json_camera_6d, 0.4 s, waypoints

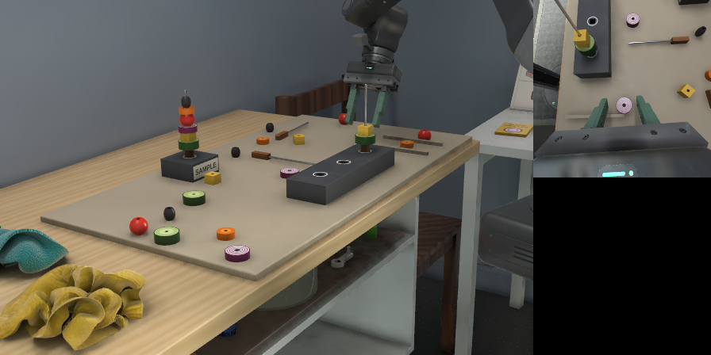R 203 -122 1600, -24 96 -14, -85 -14 51, 51. Base. Camera 461, -3 -95 -31
{"arm": {"position": [0.203, -0.122, 1.600], "rotation": [-0.475, -0.240, -0.847, -0.847, -0.138, 0.514], "gripper": 0.051}, "base": [0.000, 0.000, 0.000]}

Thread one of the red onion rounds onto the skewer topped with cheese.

{"arm": {"position": [0.203, -0.117, 1.603], "rotation": [-0.475, -0.238, -0.847, -0.846, -0.140, 0.514], "gripper": 0.051}, "base": [0.000, 0.000, 0.000]}
